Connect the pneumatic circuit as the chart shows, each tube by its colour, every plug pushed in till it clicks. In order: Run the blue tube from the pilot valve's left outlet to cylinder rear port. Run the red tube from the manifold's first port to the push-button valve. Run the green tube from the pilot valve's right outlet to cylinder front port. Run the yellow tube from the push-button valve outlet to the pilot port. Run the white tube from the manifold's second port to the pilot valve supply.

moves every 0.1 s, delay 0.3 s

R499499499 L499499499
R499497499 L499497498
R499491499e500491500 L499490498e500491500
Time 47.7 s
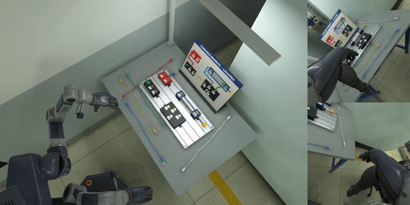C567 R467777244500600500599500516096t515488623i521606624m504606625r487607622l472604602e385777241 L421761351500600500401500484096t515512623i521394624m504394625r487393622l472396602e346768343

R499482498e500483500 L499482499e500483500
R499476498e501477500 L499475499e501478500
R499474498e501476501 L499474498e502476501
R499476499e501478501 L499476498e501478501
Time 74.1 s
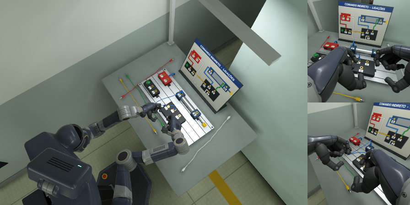C567 R503790337443578526542500591022t517521606i517573607m507543574r490541566l479539560e451771280 L494790350558576471453501411021t517478606i517428608m506457574r490459566l478461559e394805332

B502502500
B507508500
B515518500
B523527500
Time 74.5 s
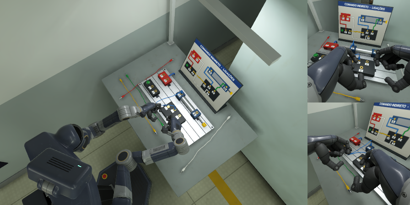C567 R502790337443578526542500591022t517521606i517573607m507543574r490541566l479539560e451771280 L494790349558576471453501412021t517478606i517428608m506457574r490459566l478461559e394805332

B530535500
B535541500
B539546500
B541548500
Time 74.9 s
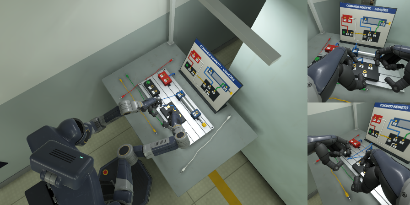C567 R504790347443578527542500591022t517521606i517573607m507543574r490541566l479539560e452771289 L495790360558576471453501412021t517478606i517428608m506457574r490459566l478461559e395805341

B542549500
B541548500
R500499498 B538545500
B534540500
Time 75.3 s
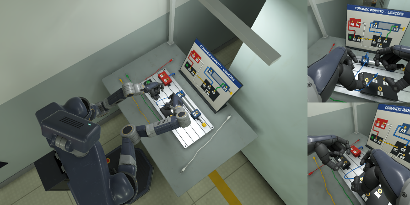C567 R507790375443578526542500591022t517521606i517573607m507543574r490541566l479539560e455771315 L498790387558576470453501412021t517478606i517428608m506457574r490459566l478461559e398805366

B529534500
B523527500
B515518500
B507509500
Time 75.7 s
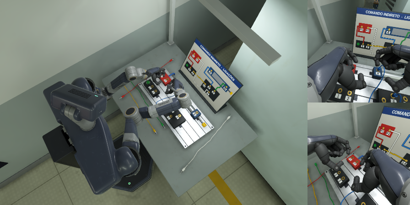C567 R509790400443578526542501591022t517521606i517573607m507543574r490541566l479539560e458771340 L501790413558576470453501412021t517478606i517428608m506457574r490459566l478461559e401805392

hold
hold
hold
hold
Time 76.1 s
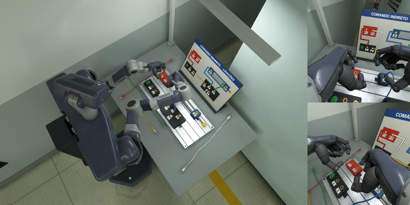C567 R510790408443578526542501591022t517521606i517573607m507543574r490541566l479539560e459771351 L502790421557576470453501412021t517478606i517428608m506457574r490459566l478461559e402805403

hold
hold
hold
hold
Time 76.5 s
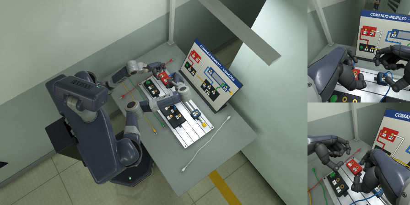C567 R510790408443578526542500591022t517521606i517573607m507543574r490541566l479539560e459771351 L502790420558576470453501412021t517478606i517428608m506457574r490459566l478461559e402805403

hold
R500495499 L499499500500501501500
R499492499 L497500503501502502500
R497489498500499500500 L492500508503506504500
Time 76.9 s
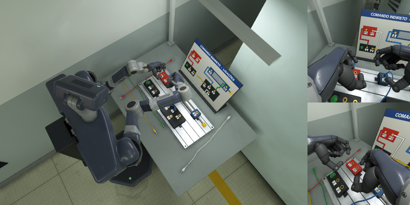C567 R510790408443578526542500591022t517521606i517573607m507543574r490541566l479539560e459771351 L501790420558576470453501412021t517478606i517428608m506457574r490459566l478461559e402805403

R493488498500497500500 L487501513504510506500
R487492498500495499500 L484501517505512508500
R482496497500493499500 L483501519507514510500
R479499497500492499500 L483501520508515510500
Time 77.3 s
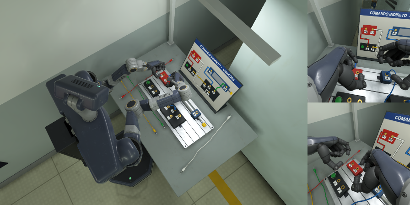C567 R510786408443578525541501591022t517521606i517573607m507543574r490541566l479539560e459770352 L499790423552580469448501415021t517478606i517428608m506457574r490459566l478461559e402804405

R478499497500491499500 L484502520508515510500
R478499496500491499500 L485502519508514509500
R478500496500491499500 L486501519509514508500e491484519
R478500496500491499500 L486501518510515508500
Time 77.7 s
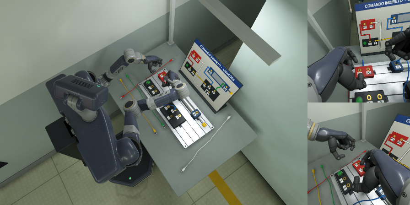C567 R502785407442579519532500595022t517521606i517573607m507543574r490541566l479539560e456770352 L492792432534589469431501428021t517478606i517428608m506457574r490459566l478461559e399799413

R477499497500491499500 L487502517510515508500
R477499497500491499500e491498500 L490503516510515507500
R478499496500491499500 L492502516511515506500
R478499496500491499500 L493502516511515505500
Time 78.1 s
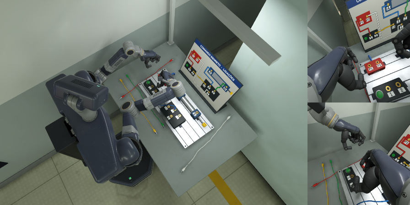C567 R492785406441580511518500598022t517521606i517573607m507543574r490541566l479539560e453771351 L485793442516596476416501445021t517478606i517428608m506457574r490459566l478461559e396793421

R478499497500491499500 L495502515511514505500
R478499497500491499500 L497502514512514504500
R477499497500491499500 L498502514512515503500
R477499496500491499500 L500502513512515503500
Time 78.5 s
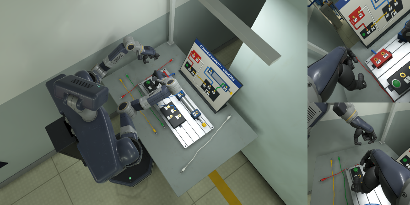C567 R482785405442581503505500600022t517521606i517573607m506543574r490541566l479539560e448771350 L481795450504599490406501466021t517478606i517428608m506457574r490459566l478461559e394788426

R477499496500491499500 L502502513512515502500
R478500496500491499500 L505503512512515501500
R478500497500491499500 L506503511513514501500
R478499497501492499500 L508503510513514500500
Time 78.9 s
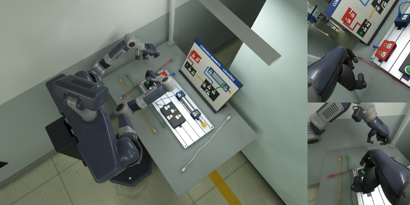C567 R472785405443582495491500600022t517521606i517573607m507543574r490541566l479539560e444772349 L481796457499600507401500488021t517478606i517428608m506457574r490459566l478461559e394784429

R477499496501492499500 L510503510512515499500
R477499496500491499500e490496498 L512503510512515499500e502495504
R477499497500491499500e486490500 L514503510512515498500e502495504
R477500497500491499500e483486501 L515503509512515497500
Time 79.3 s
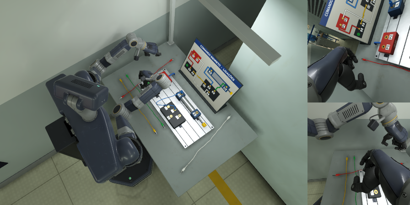C567 R463785404446583488479500598022t517521606i517573607m507543574r490541566l479539560e441773347 L485798463503597525401500510021t517478606i517428608m506457574r490459566l478461559e394783430

R477502496501491499500e484488499 L517503509512515496500
R477507496501491499500e487496496 L519503509512514496500
R478514496501491499500 L520503508512514495500
R478523496500491499500 L521504508512515495500
